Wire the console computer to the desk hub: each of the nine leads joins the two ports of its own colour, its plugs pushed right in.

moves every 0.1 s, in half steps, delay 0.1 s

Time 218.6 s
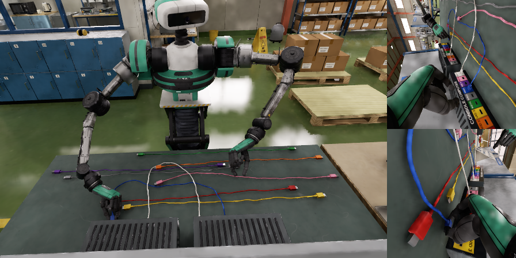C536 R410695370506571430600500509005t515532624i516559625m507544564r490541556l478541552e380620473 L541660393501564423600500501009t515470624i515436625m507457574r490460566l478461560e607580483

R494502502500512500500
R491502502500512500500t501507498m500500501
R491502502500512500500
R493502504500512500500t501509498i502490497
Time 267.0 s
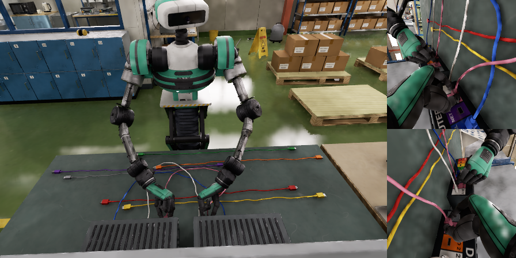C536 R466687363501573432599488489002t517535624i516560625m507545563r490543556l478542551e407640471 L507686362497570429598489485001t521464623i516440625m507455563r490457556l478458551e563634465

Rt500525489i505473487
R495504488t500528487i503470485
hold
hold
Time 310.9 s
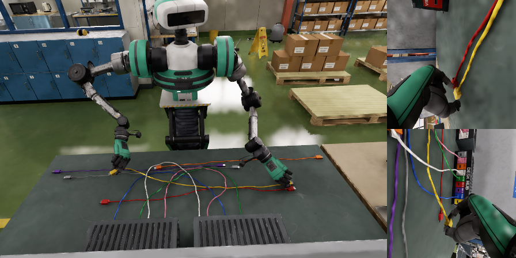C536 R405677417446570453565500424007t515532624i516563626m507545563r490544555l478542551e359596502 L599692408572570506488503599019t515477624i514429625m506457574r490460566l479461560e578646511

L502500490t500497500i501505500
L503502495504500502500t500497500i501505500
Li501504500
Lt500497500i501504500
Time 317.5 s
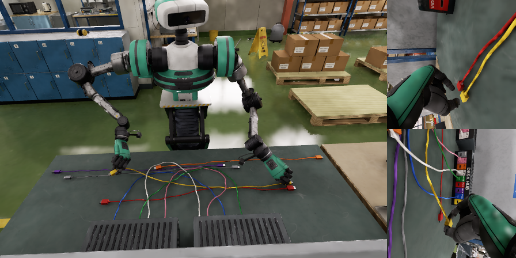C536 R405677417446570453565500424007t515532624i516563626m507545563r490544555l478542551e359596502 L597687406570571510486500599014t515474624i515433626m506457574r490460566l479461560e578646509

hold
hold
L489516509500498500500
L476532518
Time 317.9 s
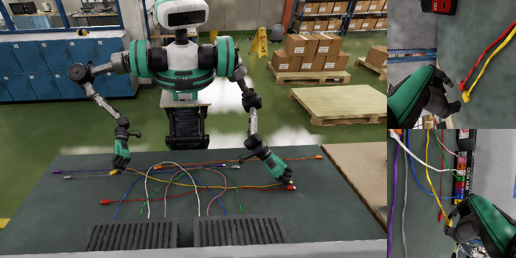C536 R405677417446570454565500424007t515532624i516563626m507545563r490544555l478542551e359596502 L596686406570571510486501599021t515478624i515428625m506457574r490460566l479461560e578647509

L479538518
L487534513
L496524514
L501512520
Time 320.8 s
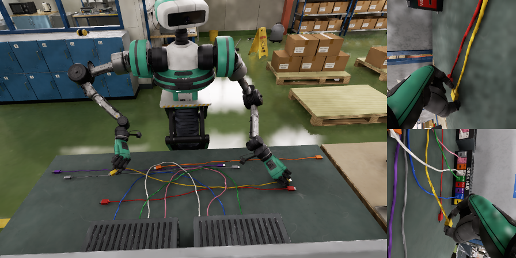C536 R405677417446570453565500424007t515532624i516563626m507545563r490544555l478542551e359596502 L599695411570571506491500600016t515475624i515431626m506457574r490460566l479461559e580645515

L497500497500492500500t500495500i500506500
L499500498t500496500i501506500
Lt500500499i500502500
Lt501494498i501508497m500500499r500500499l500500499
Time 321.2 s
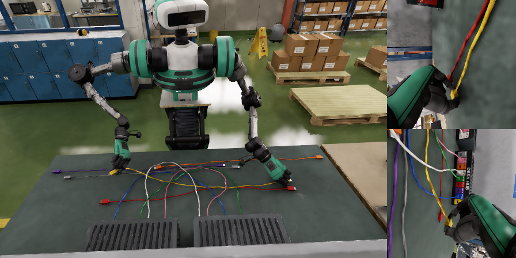C536 R405677417446570454565500424007t515532624i516563626m507545563r490544555l478542551e359596502 L599695410570571510486500599008t515470625i515437626m506457574r490460566l479461559e578646513

Lt501488496i502513495m500500497r500500497l500500497
Lt502483495i503516494l501500497
Lm500500497r500500497
Li502514495m500500497r500500497l501499498
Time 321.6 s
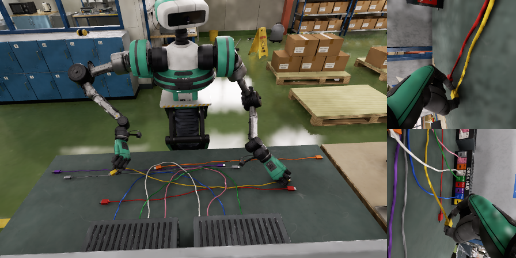C536 R405677417446570454565500424007t515532624i516563626m507545563r490544555l478542551e359596502 L599695411570571510486500599007t515470624i516439625m506457572r490460564l479461557e578646513

Lm500500497l501500498
Lm500500497r500500497l500500498
Lm500500497r500500497l500500498
R500498503 L500494500t502480494i503517494m500500497l500500498
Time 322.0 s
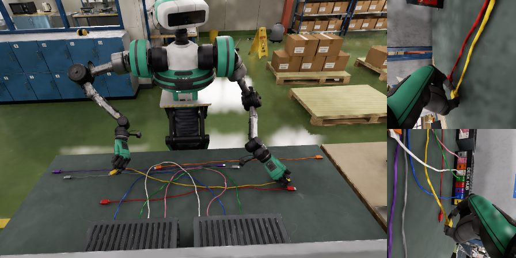C536 R405677417446570454565500424007t515532624i516563626m507545563r490544555l478542551e359596502 L599695411570571510486500599007t515470624i515439625m507456568r490460561l479461555e578646513

R502498512500496500500 L497474505t503471489i505526489m500500497r500499498l500499498e514494504
R501498523500492500500 L490454513500502500500t503470488i505527488m500500497e519488513
R493498532500488500500 L477448525500514500500i506529487m500499498r500499499
R484496534500484500500t502514496i501485495 L466450534500526500500m500499498r499499499l500499499
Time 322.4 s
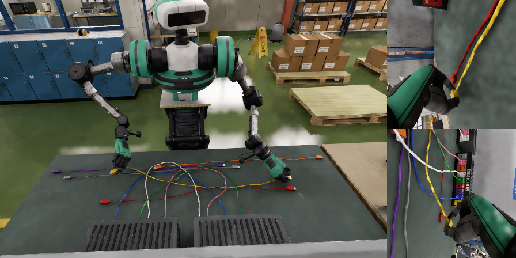C536 R405676420448570451568500427007t515532624i516563626m507545563r490544555l478542551e358592505 L597688412570571508488500599006t515468624i516439625m507456564r490459558l479460552e582644517

R480498535500480500500 L459462542500532500500
R480496530500478500500 L458470543500534500500
R482498515500478500500 L457476539502536499500t504470487r500499499
R485498497502478499500 L458478530502538499500
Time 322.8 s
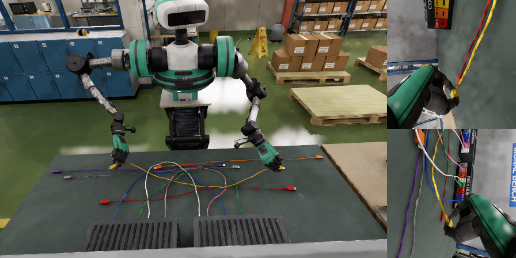C536 R402676426456570444578500438007t516532624i515563626m507545563r490544555l478542551e357583509 L588680421570571491513500599006t515468624i515439625m507455563r490459557l478459551e590635529

R488498479502478499500 L457482518501536502500
R490498464500478500500 L455486506501536502500
R496500451500478500500 L454490492500536500500
R498500442500478500500 L456492479500536500500
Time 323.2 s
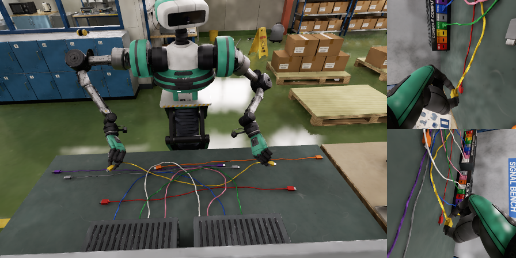C536 R399676422464570439586500450007t516532624i515563626m507545563r490544555l478542551e357582510 L580677423566571475536500593006t515468624i515438625m507455563r490458556l478459551e596628533

R501500436500480500500 L458494465501536502500
R503500438500482500500t500515495 L458498457501536502500
R502500449500486500500 L465498459498530501500
R502500462500490500500 L476500468498522501500
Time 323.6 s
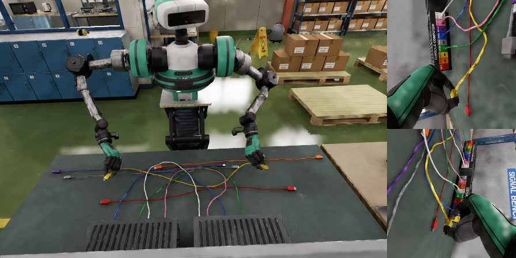C536 R400676409474571434593500463007t516532624i515563626m507545563r490544555l478542551e357588506 L570676416557571458560499580006t515468624i515438625m507455563r490458556l478459551e601624526

R504502471500492500500 L480500473501518502500
R506500469500492500500e504510471 L480500473501518502500
R505502456500488500500e507504458 L472500463500526500500
R508504438500484500500e512510446 L466504450500532500500
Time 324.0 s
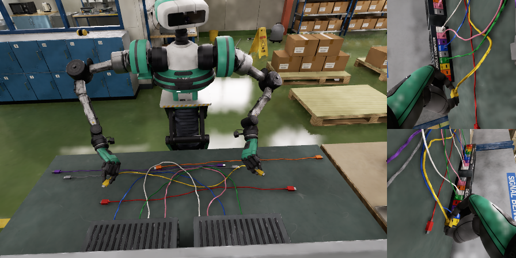C536 R400677402479570432595500470007t515532624i515563626m507545563r490544555l478542551e358592502 L565676409550571450571500570006t515468624i515438625m507455563r490458556l478459551e603622519

R509506430500482500500 L464504441500536500500
R511514436503482500500 L466506440500538503500
R514512439500484500500 L470508439500538503500
R516514445500484500500 L475512440500536503500
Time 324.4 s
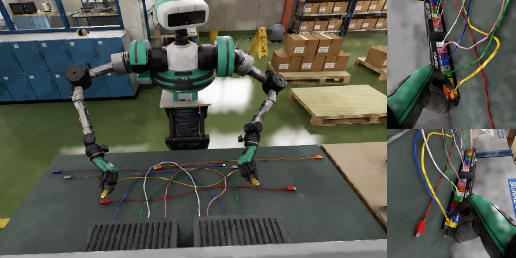C536 R403679387488571430599500484007t515532624i515563626m507545563r490544555l478542551e363596486 L556677396533571438588500547006t515468624i515439625m507455563r490458556l478459551e604619503

R514514452500486500500 L482512444500532500500
R512512456499488498500 L487510451500528500500
R512514461500490500500 L490510454500524500500e489482444
R509514464500492500500 L494514453500524500500e477506454
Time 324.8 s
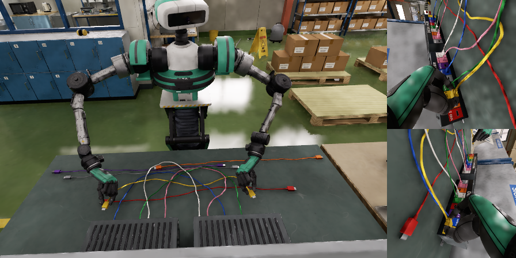C536 R406681378495571429600500493007t515532624i515563626m507545563r490544555l478542551e367600479 L551680385520571432596499528006t515468624i515438625m507455563r490458556l478459551e604614492

R506514466500492500500 L491518452500526500500e465532461
R503516469498492501500 L491516452500526500500e456546466
R501514473498494501500 L495522457501522502500
R499510480500496500500 L499520464500518500500
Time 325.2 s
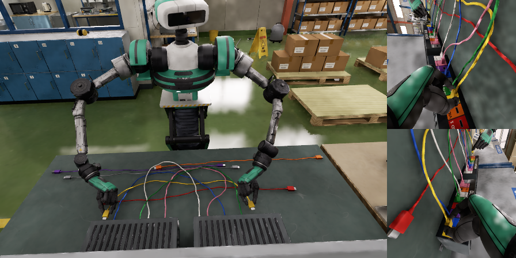C536 R408685370499571429600500499007t515532624i515563626m507545563r490544555l478542551e373604471 L549683375507571430600499510006t515468624i515438625m507455563r490458556l478459551e597619483

L497512481
hold
hold
hold
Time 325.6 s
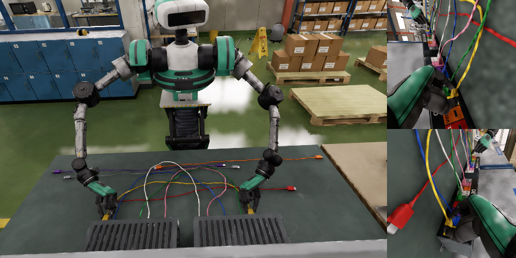C536 R407686367501571429600500501007t515532624i515563626m507545563r490544555l478542551e375606469 L549686369501571429600500502006t515468624i515438625m507455563r490458556l478459551e591624479

R500500500
hold
R501502492498496501500 L500500494500502503500
R500506482495494504500 L498502488501502507500
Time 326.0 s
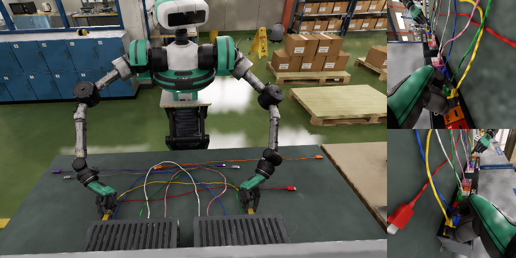C536 R407686367501571429600500501007t515532624i515563626m507545563r490544555l478542551e375606469 L549686370501571429600500502006t515468624i515438625m507455563r490458556l478459551e591624479

R500506479495494504500 L496504485501500507500
R500502484 L497502484501500507500
R501498489 L500500487500500506500
R501498492 L501500492
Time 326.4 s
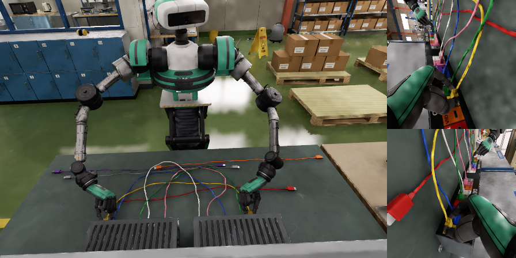C536 R407687363502569428600502505007t515532624i515563626m507545563r490544555l478542551e379608465 L548686366497571430600505501006t515468624i515438625m507455563r490458556l478459551e587626476

R502498493 L499500493
R498500491 L499498490
R498500488i503485495 L499500490
R498500488t500518494i503481493 L499500490
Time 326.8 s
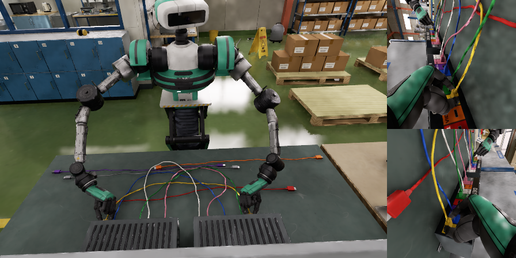C536 R408687362502569428600502505006t515532624i515563626m507545563r490544555l478542551e381609464 L548686365496571429600506501006t515468624i515438625m507455563r490458556l478459551e585626475

Rt501521493i504479492 L502500490
Rt501524490i504476490 L504500489
Rt502527489i505473489
Rt502530487i505471487 L502500490
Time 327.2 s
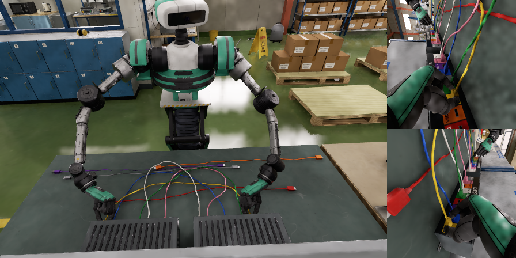C536 R407687362502569428600502505006t515532624i516562625m507545563r490544555l478542551e381609464 L548686364496571429600506500006t516468624i515438625m507455563r490458556l478459551e585626474

Rt502530487i506470486
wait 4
Lt502471488i506530486r500499499
hold
hold
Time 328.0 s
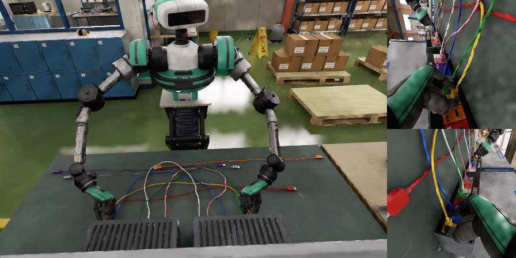C536 R408687362502569428600502505006t515533624i515562625m507545563r490544555l478542551e381609464 L548686364496571429600506500006t516468624i515439625m507455563r490457556l478459551e584626474

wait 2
R498500491500500503500t502532486i506469485 L504500489499500493500t502469487i506531485
R497498490500498503500t502533485i506467484 L504500489500504487500t503468486i507533484
R495498488500496503500t502534484 L508500488500504497500t503468485i507533483
R495500488500496506500t503534484 L508500488499504508500
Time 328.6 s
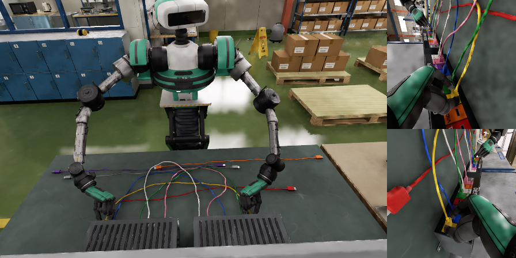C536 R407687361502569428600503506006t514533624i517562625m507545563r490544555l478542551e382609463 L548686364498571430600501498006t516468624i515439625m507455563r490457556l478459551e585625473

R498500488500496506500 L507502489500504506500
R500500487498498504500 L504502489499502498500
R501500489498498504500 L503502487500502487500
R501498489 L501500489500502482500
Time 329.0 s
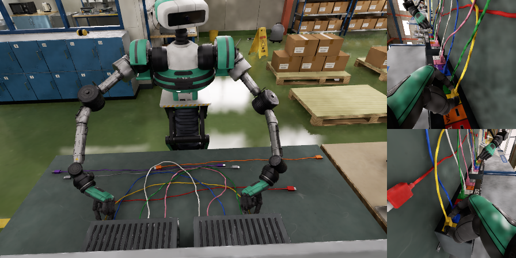C536 R407687361502569428599507509005t515533624i517562625m507545563r490544555l478542551e382608462 L548686363494571430600503495006t516468624i515439625m507455563r490457556l478459551e583626472

R500498487 L504498489499502490500
L505500491498500501500
hold
R500500487498500501500
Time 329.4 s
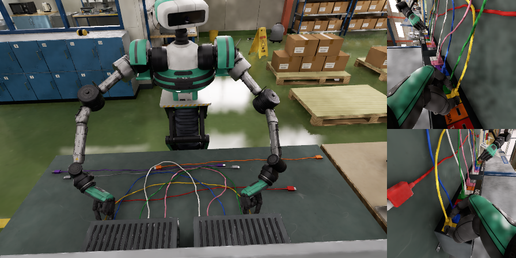C536 R407687361502569428599507510005t515533624i517562625m507545563r490544555l478542551e382608462 L548686363496571430600498493006t517468624i515439625m507455563r490457556l478459551e583625471

hold
Lt501468485
Rt503534483i505466482 Lt501467485i507534482
R500498484500500503500t504535483i506465482 L504500486499500498500t501466484i507535481
R500496482500498506500 L504500483500502497500
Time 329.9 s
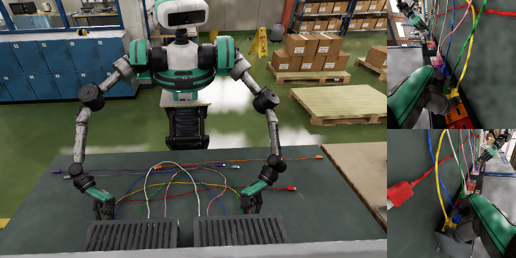C536 R407687361502569428599508511005t515533624i517562625m507545563r490544555l478542551e383608462 L548686363496571430600498493006t516468624i516439625m507455563r490457556l478459551e583625471

R499496480500496506500 L504500483499504496500
R498498478498496504500 L505502481499504496500
R496500477498496504500 L505502478500504494500
R499502480500496506500 L504500476499502493500t503465483
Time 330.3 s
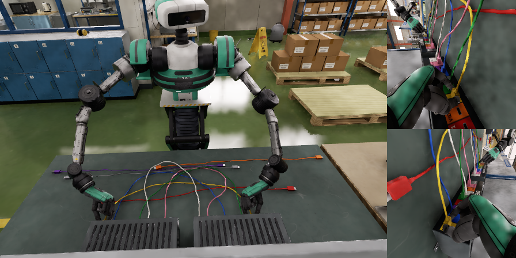C536 R407686360503569428598511514005t519533624i515562625m507545563r490544555l478542551e384608461 L548686363496571430599496489006t517468624i516439625m507455563r490457556l478459551e582625470

R500502479t498535483i507465481 L504500476498502494500
R499502480500498503500 L505502475497502497500
hold
hold
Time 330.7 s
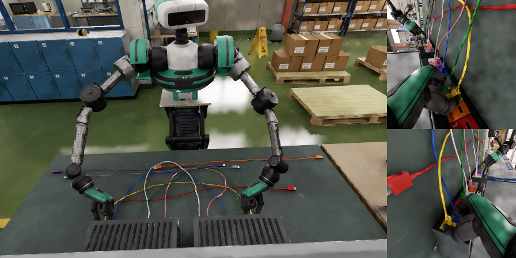C536 R407686360503569428598514517005t520534624i516562625m507545563r490544555l478542551e386608459 L548685361496571430599493487005t520467624i516439625m507455563r490457556l478459551e581624468

R500504484498502501500
Rt497535483i507464481
hold
hold
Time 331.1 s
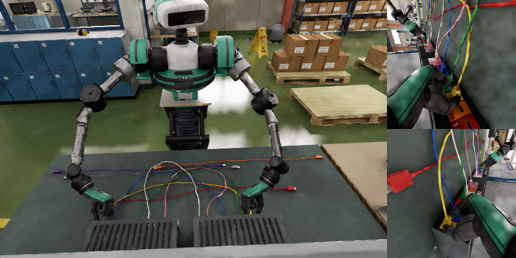C536 R407686359503569428598514517005t519534624i515562625m507545563r490544555l478542551e386608459 L548685361495571429599493487005t520467624i516439625m507455563r490457556l478459551e580624467

hold
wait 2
Rt496535483
hold
Rt496534483i507464481
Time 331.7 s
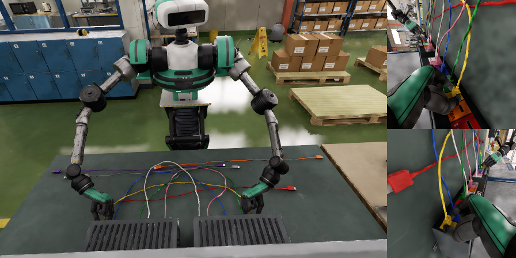C536 R407686359503569428598514517005t518534624i515562625m507545563r490544555l478542551e386608459 L548685360496571429599493487005t520467624i516439625m507455563r490457556l478459551e580624467

R503504485
Rt496533484i507465482
R504506483
hold
